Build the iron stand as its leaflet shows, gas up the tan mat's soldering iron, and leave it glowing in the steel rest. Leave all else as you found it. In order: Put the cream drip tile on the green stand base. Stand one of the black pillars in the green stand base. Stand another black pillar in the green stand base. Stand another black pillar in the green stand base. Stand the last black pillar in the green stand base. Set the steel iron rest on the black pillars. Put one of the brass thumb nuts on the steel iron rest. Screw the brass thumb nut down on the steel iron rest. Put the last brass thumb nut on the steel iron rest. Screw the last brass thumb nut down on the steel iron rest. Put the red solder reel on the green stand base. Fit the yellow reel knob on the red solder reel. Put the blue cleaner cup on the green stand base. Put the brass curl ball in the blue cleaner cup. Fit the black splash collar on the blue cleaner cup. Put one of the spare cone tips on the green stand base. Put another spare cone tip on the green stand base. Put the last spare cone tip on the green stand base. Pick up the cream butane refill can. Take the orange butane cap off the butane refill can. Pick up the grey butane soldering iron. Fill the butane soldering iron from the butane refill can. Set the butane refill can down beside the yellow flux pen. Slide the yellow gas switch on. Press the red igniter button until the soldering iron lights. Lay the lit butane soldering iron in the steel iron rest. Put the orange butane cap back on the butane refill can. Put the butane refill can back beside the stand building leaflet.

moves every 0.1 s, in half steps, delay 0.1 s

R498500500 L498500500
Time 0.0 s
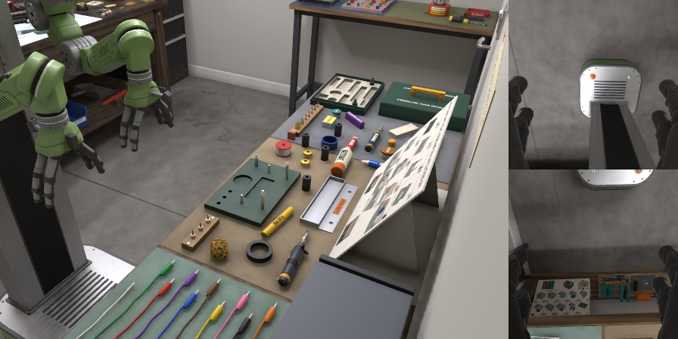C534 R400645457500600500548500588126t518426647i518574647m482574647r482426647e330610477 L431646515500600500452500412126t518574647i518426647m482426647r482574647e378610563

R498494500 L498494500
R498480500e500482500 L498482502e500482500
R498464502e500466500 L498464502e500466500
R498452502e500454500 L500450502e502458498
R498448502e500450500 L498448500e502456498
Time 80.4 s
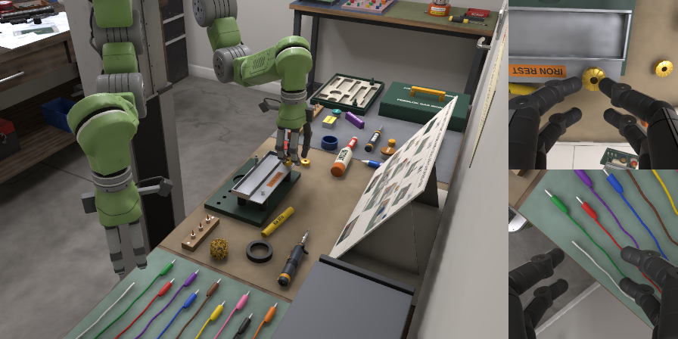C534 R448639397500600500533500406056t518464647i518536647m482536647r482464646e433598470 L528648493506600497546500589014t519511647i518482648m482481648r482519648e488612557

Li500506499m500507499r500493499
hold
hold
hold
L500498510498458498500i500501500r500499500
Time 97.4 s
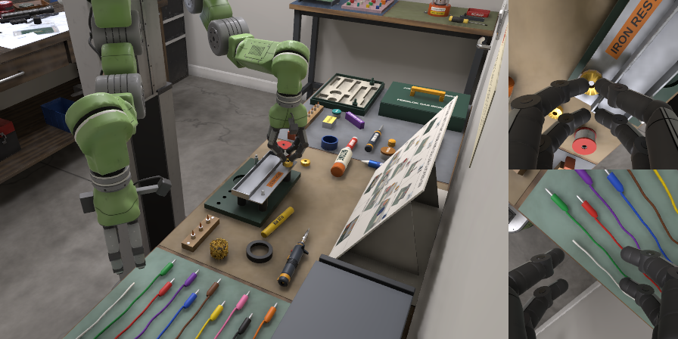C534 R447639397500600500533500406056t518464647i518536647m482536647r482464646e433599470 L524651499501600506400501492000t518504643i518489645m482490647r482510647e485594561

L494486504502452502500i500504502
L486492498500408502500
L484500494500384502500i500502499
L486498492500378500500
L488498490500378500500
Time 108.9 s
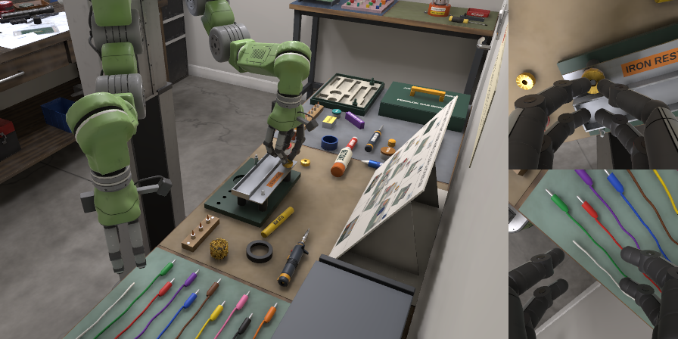C534 R448639397500600500533500406056t518464647i518536647m482536647r482464646e433599470 L522651498497600505420500440005t517511648i518490646m482490647r482510647e486598560

L508514506502576500500
Li500499500
L500514506504508502500
hold
hold
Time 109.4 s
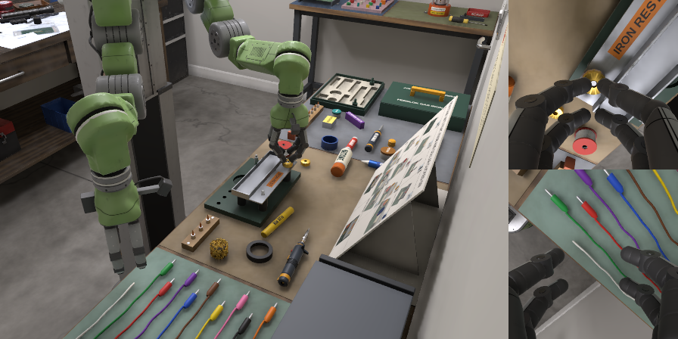C534 R448639397500600500533500406056t518464647i518536647m482536647r482464646e433599470 L524651499500600506400501491005t517511648i518490646m482490647r482510647e485595561

L498500506i500500501
L498488506502494500500i500500502e500486500
L494486504502460500500i500501501e502488498
L490492500500422500500i500501499e502502498
L486500498500400500500e502512498
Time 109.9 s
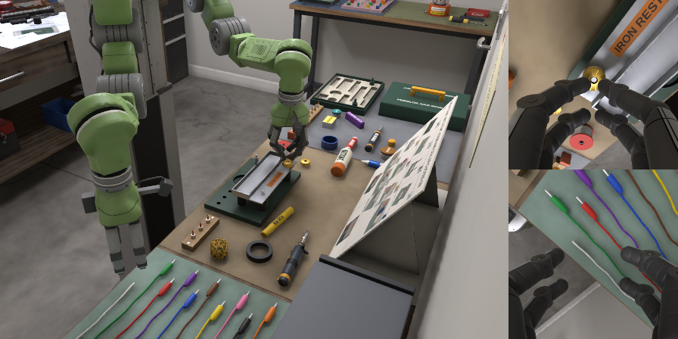C534 R448639397500600500533500406056t518464647i518536647m482536647r482464646e433599470 L524649499498600507404500472006t517512649i518490648m482490647r482510647e486594560

Re500500500 L486498494500394500500e502518498
L488498492500394500500
L492500490498394500500
L494500488498394500500
L496500488498394502500
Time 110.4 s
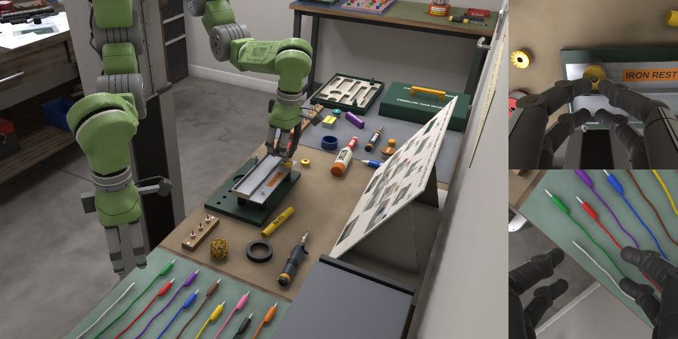C534 R448639397500600500533500406056t518464647i518536647m482536647r482464646e433599470 L521649496493600502467500406005t517512649i518491646m482490647r482510647e486600560

L498500488500394502500
L500502490500400500500
L500512494500436500500
L500522502500482500500
L500522508500538500500
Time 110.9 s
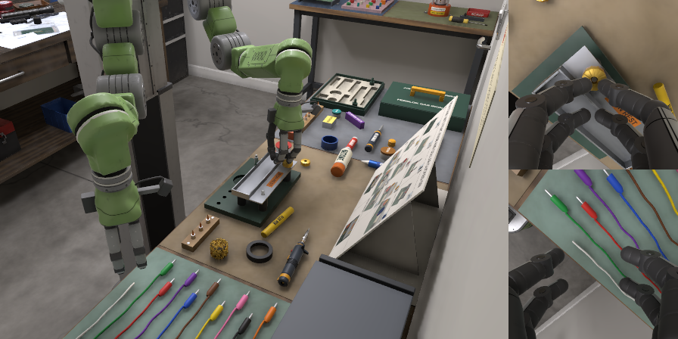C534 R448639397500600500533500406056t518464647i518536647m482536647r482464646e433599470 L521650493493600497540500408005t517512649i518491646m482490647r482510647e486604560

L498522516500582500500i500500501
L498524520502604500500i500500502
L502526520502610502500i500501503
L504528520504610504500i500501503
L504530520504610504500
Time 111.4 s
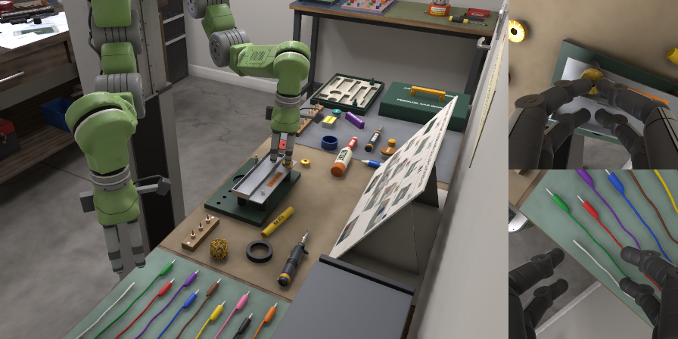C534 R447639398501600500533500406056t518464647i518536647m482536647r482464646e433599470 L521651495495600500477499403003t518510648i518491646m482490647r482510647e486601560

L508532518504610502500i500500503
L510532514504610504500
L510532514506610504500i500497501
L510532512508604504500i500494501
L506532512508570504500i500492501
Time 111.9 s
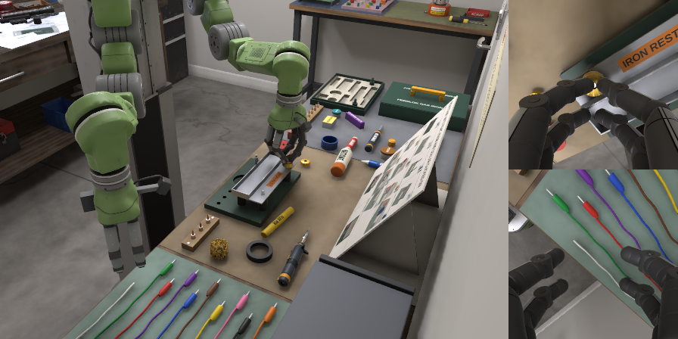C534 R448639398500600500533500406056t518464647i518536647m482536647r482464646e433599470 L524651498500600504404501471003t519511648i518492646m482490647r482510647e485596561

L502526514i500491501
L500506516i500491503
L500486516i500492505
L502484512i500503502
L500488506
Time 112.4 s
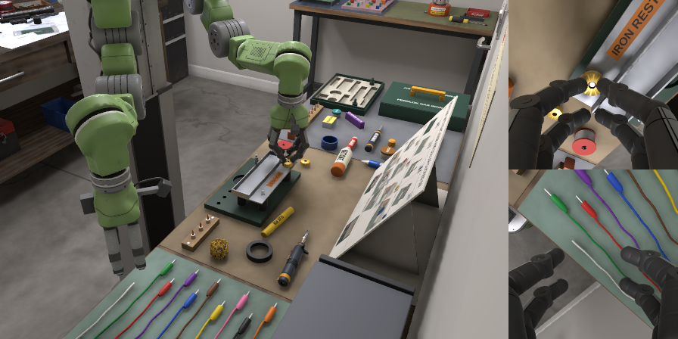C534 R448639397500600500533500406056t518464647i518536647m482536647r482464646e433599470 L524650499500600506400500491011t517511648i518484648m482490647r482510647e485595561

Li500507498
hold
hold
hold
L504492510500496500500t502502498i500496500m500497500r500504500
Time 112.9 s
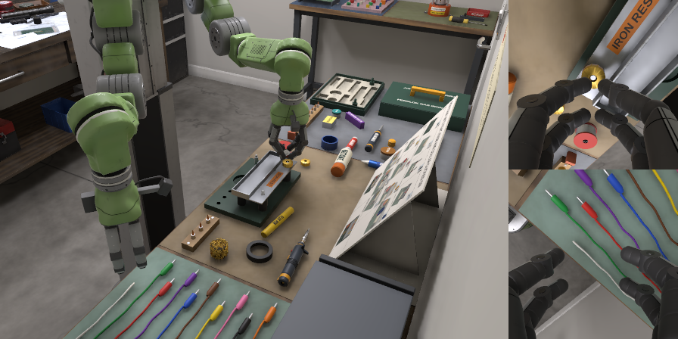C534 R448639397500600500533500406056t518464647i518536647m482536647r482464646e433599470 L524649499500600508400500492005t517512649i518491647m482490647r482510647e485594561

L510486522498490500500t502507498i500490500m500491500r500509500
L522490548494474498500t501512498i500485500m500486500r500514500
L536502574494458498500t500514499i500485500m500485500r500515500
L544528590492450498500m500489500
L544548588492450498500t500505500
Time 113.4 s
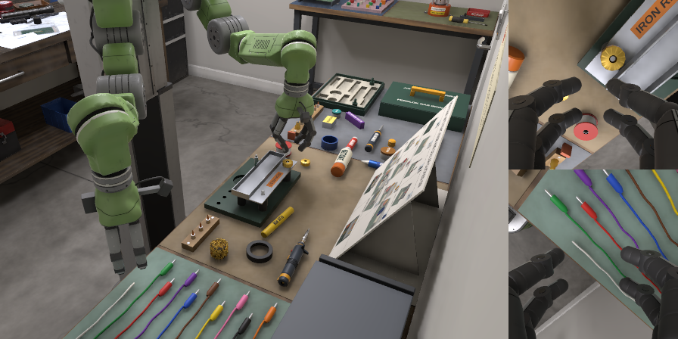C534 R448639397500600500534500406056t518464647i518536647m482536647r482464646e433599470 L529647508499600504403500475029t518523647i518478647m482478647r482522647e483594566

L534550570494460496500
L522538544498474496500
L510520522500488498500
L502506508
hold
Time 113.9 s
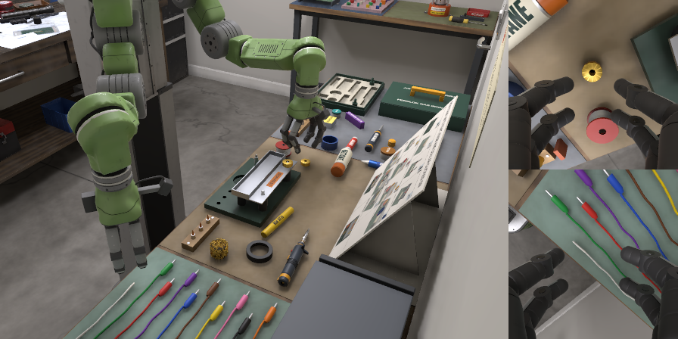C534 R448639397500600500533500406056t518464647i518536647m482536647r482464646e433599470 L537657523500600499415500447039t518528647i518473647m482472647r482528647e479600573

hold
L498508502
L500516500
L500528500
L498536500
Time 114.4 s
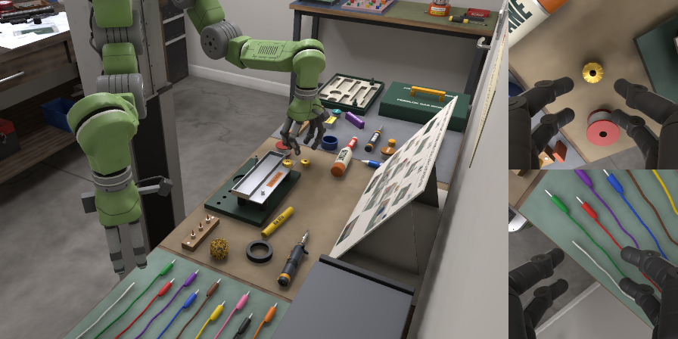C534 R448639397500600500533500406056t518464647i518536647m482536647r482464646e433599470 L537660522500600500415500447039t518528647i518472647m482472647r482528647e479601573

L498538500
L498534502
L500524502
L500516502
hold
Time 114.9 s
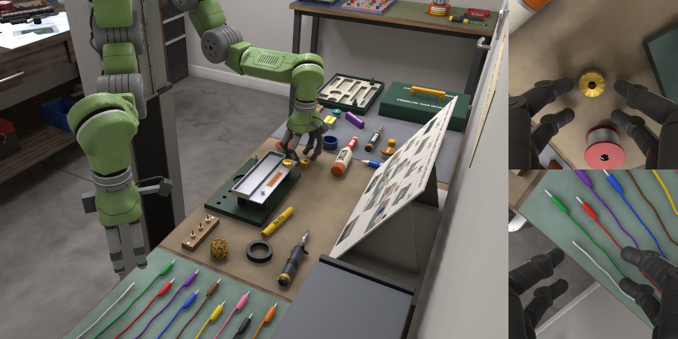C534 R448639397500600500533500406056t518464647i518536647m482536647r482464646e433599470 L537668522500600500415500447039t518528647i518472647m482472647r482528647e479604573

hold
hold
Lt500495500i500506500m500505500r500495500
hold
Lt500495500i500506500m500505500r500495500
Lt500495500i500506500m500505500r500495500
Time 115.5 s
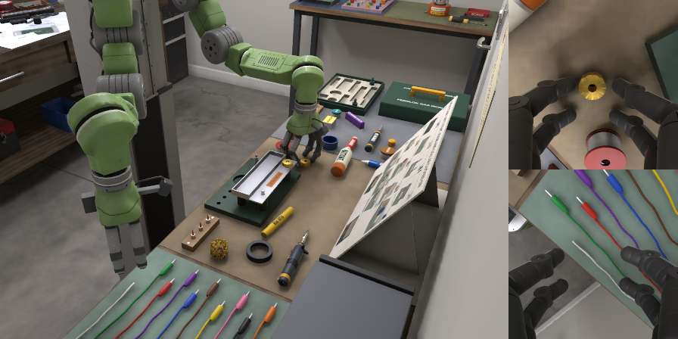C534 R448639397500600500533500406056t518464647i518536647m482536647r482464646e433599470 L537669522500600500415500447031t518524647i518477647m482476647r482524647e479604573

Lt500495500m500505500r500495500
Lt500497499i500505498m500505499r500496499
Lt500492497i500514495m500513496r500487496
Lt500485494i500523490m500521491r500479491
Lt500482493i500525489m500522490r500478490
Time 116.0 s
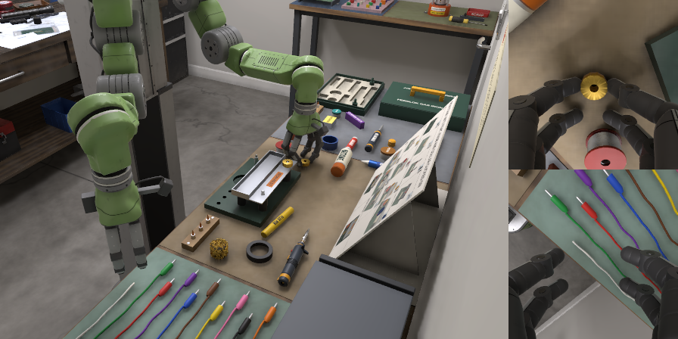C534 R448639397500600500533500406056t518464647i518536647m482536647r482464646e433599470 L537669522500600500415500447021t518519646i518483646m482487645r482514644e479604573

Lt500481493i500525489r500485493
L498492502500498500500t500485495i500520492m500507498r500493498
L498478500t500489496i500516495m500502500r500498500
L492456490500496500500t500492497i500512496m500499501r500502501
L484430476500494500500t500494498i500509497m500496501r500504501
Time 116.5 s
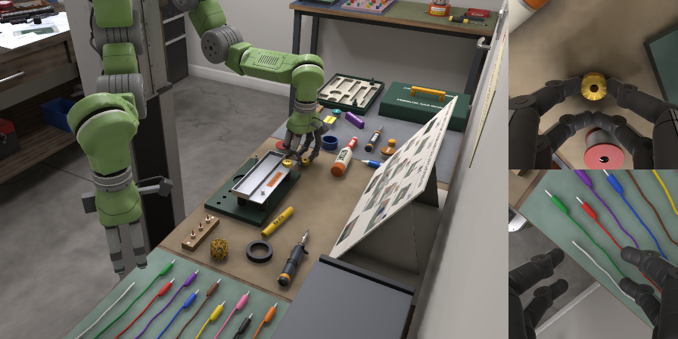C534 R448639397500600500533500406056t518464647i518536647m482536647r482464646e433599470 L537666522500600500416500446020t518518646i518482647m482494642r482506642e479603573

L470416452500488500500t500496499i500508498m500495502r500505502
L456414428500480500500t500496499i500506498m500494502r500506502
L444430406500474500500t500497499i500505499m500495502r500505502
L438454392500472500500t500497499i500504499m500496502r500504502
L432478384500470502500i500503499m500497501r500503501
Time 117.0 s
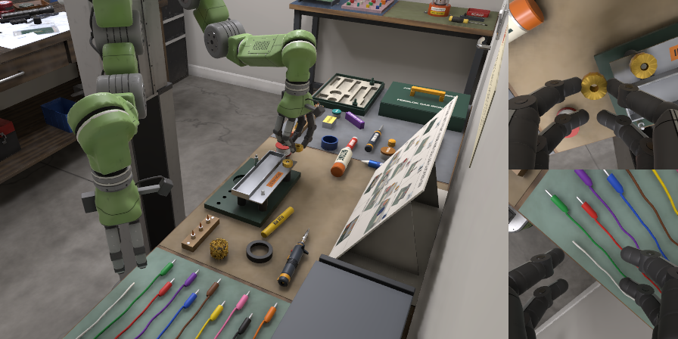C534 R448639397500600500533500406056t518464647i518536647m482536647r482464646e433599470 L526647504501600500426501433022t518519647i518482647m482487645r482513645e483598565

L430492378498468502500t500498499m500497501r500503501
L430500380498468502500
L432504386498468500500
L442508404498472500500t500496499i500506498m500501499r500499499
L458512432496480500500t500493498i500510497m500506498r500494498
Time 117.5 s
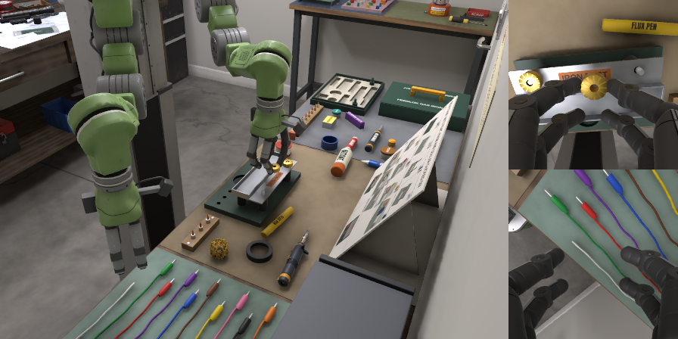C534 R448639397500600500533500406056t518464647i518536647m482536647r482464646e433599470 L509646473501600501448502415022t518520647i518481647m482484646r482516646e486597543

L478514462496490502500t500492497i500511496m500508497r500492497
L492512488t500492497i500512496
L500508500t500494498i500509497m500502500r500498500
Lt500495499i500507498m500497501r500503501
Lt500496499i500506498m500495502r500505502
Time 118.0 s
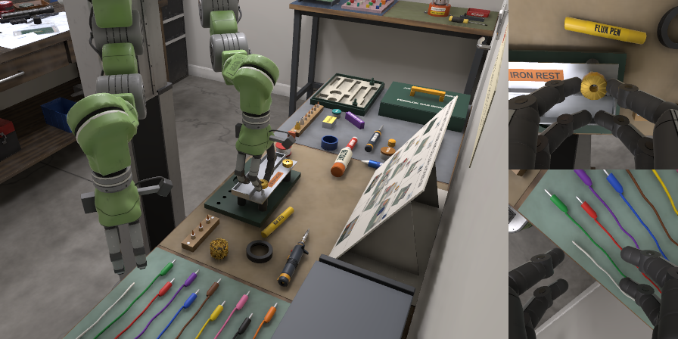C534 R448639397500600500533500406056t518464647i518536647m482536647r482464646e433599470 L504649466500600500453500412021t518519646i518482647m482491644r482510644e486598540

Lt500497499i500505499m500495502r500505502
Li500504499m500496501r500504501
L500500504t500498499i500503499m500497501r500503501
hold
L500502504m500498500
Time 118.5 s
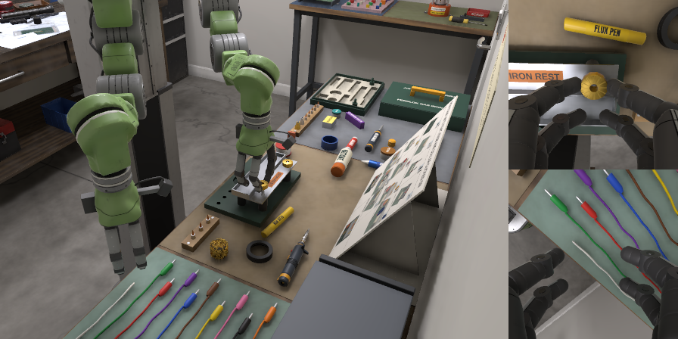C534 R448639397500600500533500406056t518464647i518536647m482536647r482464646e433599470 L504649466500600500453500412022t518519647i518481647m482485646r482515646e486598540

L500504502500498498500t500495499i500506498m500502499r500498499
L500508502t500493498i500509497m500505498r500495498
L500512502t500492497i500512496m500507497r500493497
L500514504t500493498i500511497m500505499r500496499
L500512504t500495498i500508497m500500501r500500501
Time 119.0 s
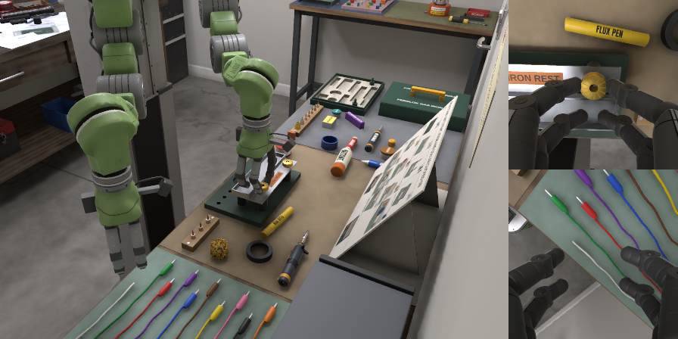C534 R448639397500600500533500406056t518464647i518536647m482536647r482464646e433599470 L505652466501600500454501411021t518518646i518482647m482489644r482511644e486599540

L498508504t500496499i500506498m500497501r500503501
Lt500497499i500505498m500496501r500504501
Lt500497499i500504499m500496501r500504501
Lt500498499m500496501r500503501
Lt500497499m500498501
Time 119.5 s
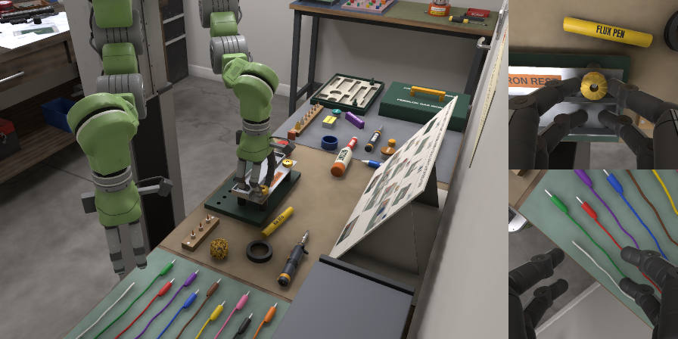C534 R448639397500600500533500406056t518464647i518536647m482536647r482464646e433599470 L505653466501600500454500411021t518519646i518482647m482487645r482514645e486600540

Lt500498500i500502500m500501500r500501500
Lt500499500i500501500r500499499
Lt500501500i500499500m500501499r500500499
Lt500502500i500498500m500499500r500501500
Lt500503500i500498500m500497500r500503501
Lt500503500i500497500m500496500r500503501
Lt500503500i500495500m500492501r500507501
Lm500492501r500507501
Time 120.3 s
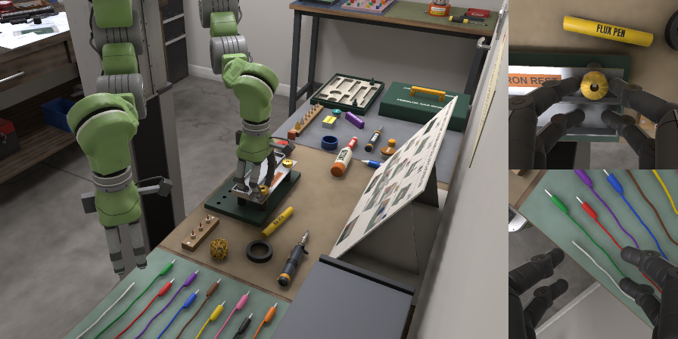C534 R448639397500600500533500406056t518464647i518536647m482536647r482464646e433599470 L505653466501600500454501411030t518524647i518478647m482482645r482518646e486600540

L500498502r500506501
Lt500501500r500505501
Lr500506501
L500496502m500499500r500506501
L500488502500500502500r500507501
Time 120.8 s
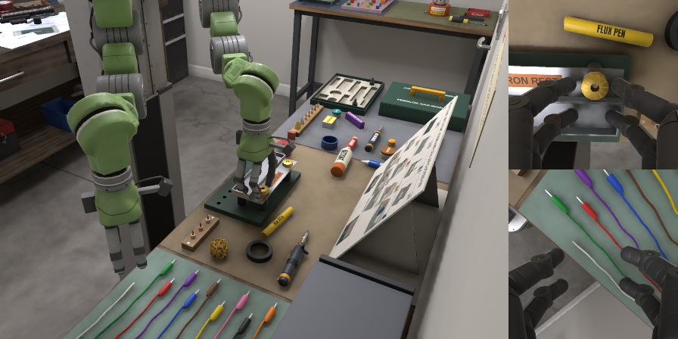C534 R448639397500600500533500406056t518464647i518536647m482536647r482464646e433599470 L505653466501600500454500411034t518525647i518475647m482476646r482521646e486600540

L498478500r500507501
L498476500502500506500r500504501
L500480500506500510500r500499500
L502486500506500510500r500497500
hold
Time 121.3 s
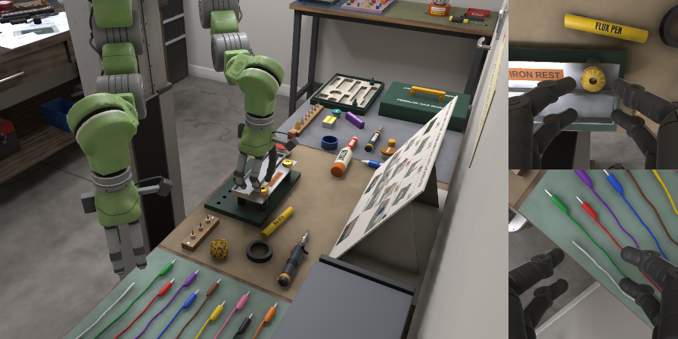C534 R448639397500600500533500406056t518464647i518536647m482536647r482464646e433599470 L505648465495600503454500411034t518525647i518475647m482476646r482527647e487597538

hold
L498498502500500502500
hold
L500498504500500500500
L500500504t500492501i500505501m500504501r500496501
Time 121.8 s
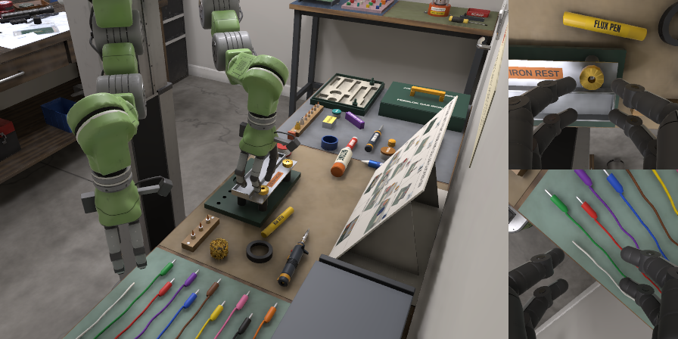C534 R448639397500600500533500406056t518464647i518536647m482536647r482464646e433599470 L505648465493600504454500411034t518525647i518475647m482476646r482525647e488596537

hold
Lt500491501i500505501m500504501r500496501
Lt500490499i500507500m500504501r500494500
Li500507499m500505501r500494500
Li500508499m500506500r500493500
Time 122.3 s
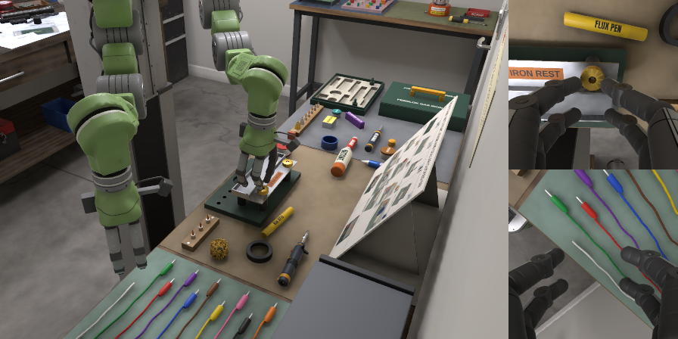C534 R448639397500600500533500406056t518464647i518536647m482536647r482464646e433599470 L505648465493600504454500411012t518511647i518483648m482481648r482518648e488596537

Li500507498m500507499r500493499
Li500505499m500507499r500493499
hold
hold
hold
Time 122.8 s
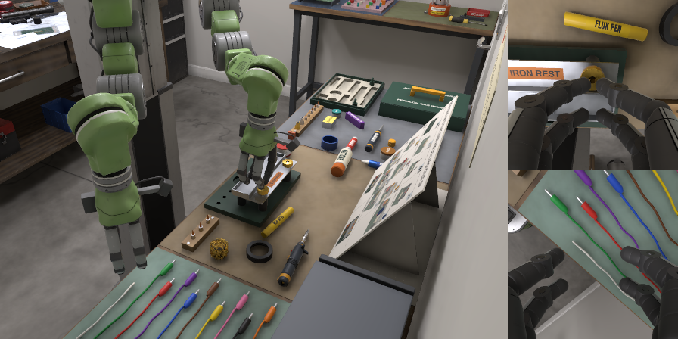C534 R448639397500600500533500406056t518464647i518536647m482536647r482464646e433599470 L505648465493600504454500411004t518510647i518490647m482489647r482510647e488596537

L498498496500454500500
L496498492500410500500
L498498488498390500500
L500498488498388500500
L504498488500388500500
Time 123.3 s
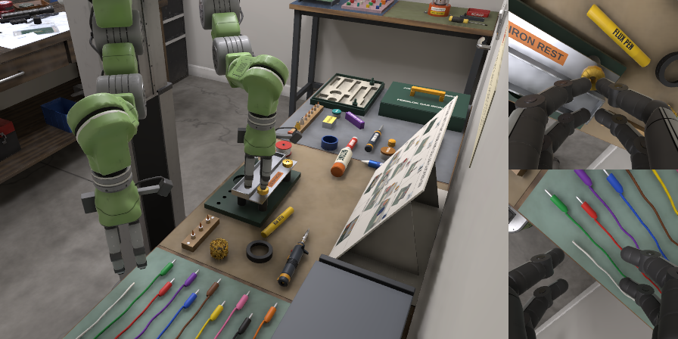C534 R448639397500600500533500406056t518464647i518536647m482536647r482464646e433599470 L504648463493600499514500401004t518510647i518490647m482490647r482510647e488599537

L506500490500388500500
L510498490498388500500
L510500494498388500500
L512498496500386500500
L512500500500386502500
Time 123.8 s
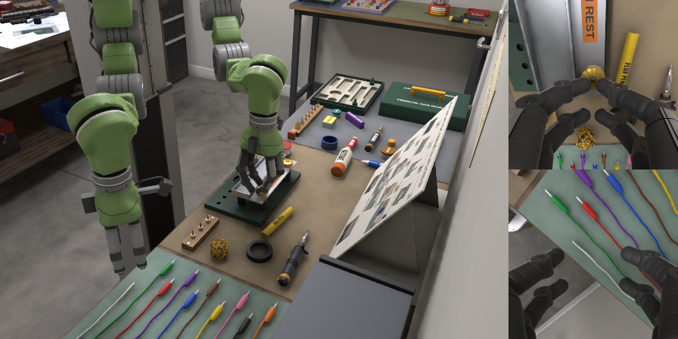C534 R448639397500600500533500406056t518464647i518536647m482536647r482464646e433599470 L507648460497600493591500459004t518510647i518490647m482490647r482510647e488604537

L514498502500388500500e500500502
L516498504500388500500e500498500
L514498508500388500500e500502500
L512502512500388500500
L510498512500388500500
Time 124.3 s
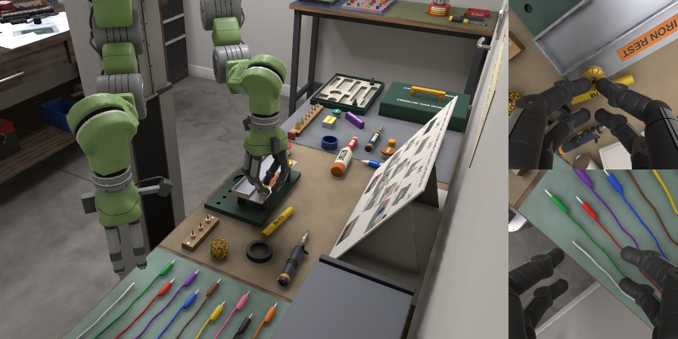C534 R448639397500600500533500406056t518464647i518536647m482536647r482464646e433599470 L511648461505600494577500564004t518510647i518490647m482490647r482510647e488605536

L508498514498388500500
L504498516500388500500
L502500518500388500500
L500498516500388500500
L496500518500388500500
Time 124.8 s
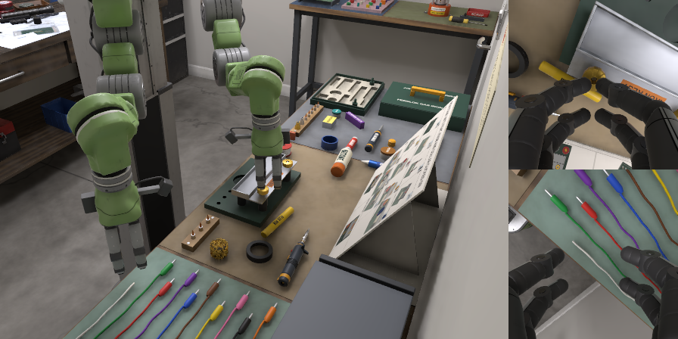C534 R448639397500600500533500406056t518464647i518536647m482536647r482464646e433599470 L513648464508600500496500600004t518510647i518490647m482490647r482510647e488606536

L492500516500388500500
L492500514500396500500
L494510510500432500500
L498522506500482500500
L504516498500546500500
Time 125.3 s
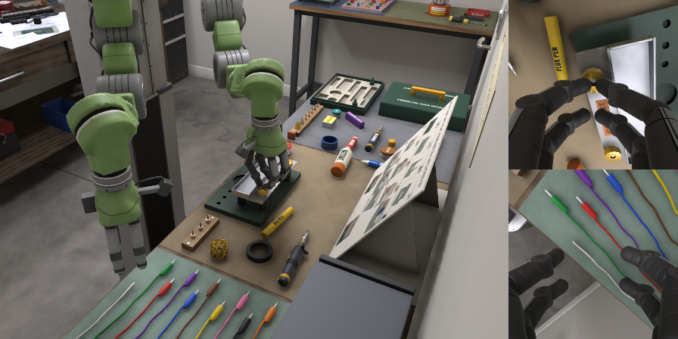C534 R448639397500600500533500406056t518464647i518536647m482536647r482464646e433599470 L511649467505600506425500566003t518510646i518490646m482490647r482510647e488608535

L506516494500594500500
L506516490502618498500i500500501
L506514488502624498500t500501502i500499502
L502514488502624498500t500502503
L498516488500626498500t499502503i500497503
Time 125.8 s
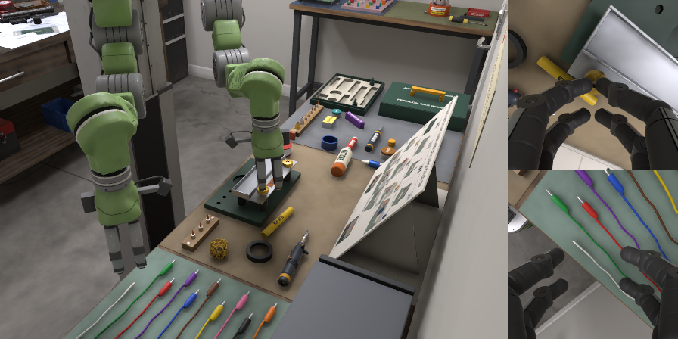C534 R448639397500600500533500406056t518464647i518536647m482536647r482464646e433599470 L512649463507600499513500599001t519509647i518492647m482490647r482510647e488607535

L496516490500626496500t498503503i500496503
L494518492500624496500
L490518492500624496500t498501499i500498499
L490518494500624498500t498503498i500497498
L488518496498626498500t497503497i500496498
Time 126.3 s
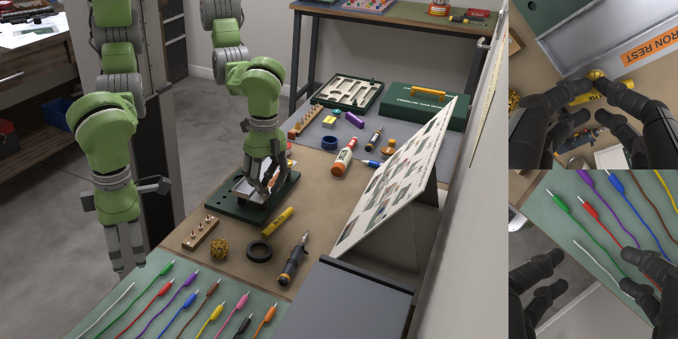C534 R448639398500600500533500406056t518464647i518536647m482536647r482464646e433599470 L509650460502600494594500534001t519508646i518491646m482490647r482510647e488606536

L486514500498626500500t497504499i500496499
L486512506498626500500t498506502i500497502
L488512510498626500500t499506505i500500504
L488512514498626500500
L490512516498624500500t503501504i500503503
